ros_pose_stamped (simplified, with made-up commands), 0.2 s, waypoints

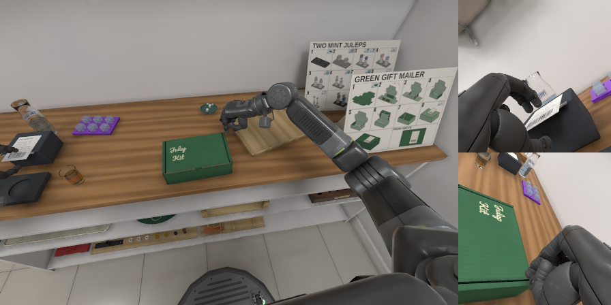R 556 -114 931, 13 22 -97, 49 84 25, 0, tips 21 44 80, 17 48 124, 6 43 74, -10 40 66, -22 39 60. L 612 607 879, 79 -4 -61, -61 3 -79, 42, tips 15 -18 124, 24 -75 125, 6 -75 125, -10 -40 66, -21 -39 60. Base. Head -12 48. Camera 88 -15 1384, 63 -14 -77, -21 -98 1
right_pose: {position: {x: 0.5560, y: -0.1139, z: 0.9310}, orientation: {x: 0.259, y: 0.957, z: 0.123, w: 0.036}}
right_gripper: {position: 0.0000}
right_thumb: {thumb_x: 0.0210, thumb_y: 0.0442, thumb_z: 0.0801}
right_index: {index_x: 0.0173, index_y: 0.0482, index_z: 0.1243}
right_middle: {middle_x: 0.0061, middle_y: 0.0432, middle_z: 0.0745}
right_ring: {ring_x: -0.0099, ring_y: 0.0400, ring_z: 0.0664}
right_little: {little_x: -0.0224, little_y: 0.0391, little_z: 0.0597}
left_pose: {position: {x: 0.6119, y: 0.6069, z: 0.8793}, orientation: {x: -0.620, y: 0.650, z: -0.317, w: 0.303}}
left_gripper: {position: 0.0418}
left_thumb: {thumb_x: 0.0152, thumb_y: -0.0184, thumb_z: 0.1243}
left_index: {index_x: 0.0239, index_y: -0.0750, index_z: 0.1253}
left_middle: {middle_x: 0.0062, middle_y: -0.0754, middle_z: 0.1250}
left_ring: {ring_x: -0.0100, ring_y: -0.0401, ring_z: 0.0662}
left_little: {little_x: -0.0214, little_y: -0.0390, little_z: 0.0598}
base: {forward: 0.0000, left: 0.0000, turn_left: 0.000}
head: {pan: -0.207, tilt: 0.839}

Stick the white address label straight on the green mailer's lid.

right_pose: {position: {x: 0.5556, y: -0.1138, z: 0.9311}, orientation: {x: 0.259, y: 0.957, z: 0.123, w: 0.036}}
right_thumb: {thumb_x: 0.0211, thumb_y: 0.0443, thumb_z: 0.0807}
right_index: {index_x: 0.0173, index_y: 0.0483, index_z: 0.1243}
right_middle: {middle_x: 0.0060, middle_y: 0.0430, middle_z: 0.0751}
right_ring: {ring_x: -0.0098, ring_y: 0.0402, ring_z: 0.0664}
left_pose: {position: {x: 0.6114, y: 0.6068, z: 0.8790}, orientation: {x: -0.621, y: 0.650, z: -0.316, w: 0.303}}
left_gripper: {position: 0.0403}
left_thumb: {thumb_x: 0.0153, thumb_y: -0.0203, thumb_z: 0.1243}
left_index: {index_x: 0.0238, index_y: -0.0735, index_z: 0.1253}
left_middle: {middle_x: 0.0062, middle_y: -0.0744, middle_z: 0.1250}
left_ring: {ring_x: -0.0102, ring_y: -0.0402, ring_z: 0.0658}
left_little: {little_x: -0.0214, little_y: -0.0390, little_z: 0.0590}
base: {forward: 0.0001, left: -0.0001, turn_left: 0.000}
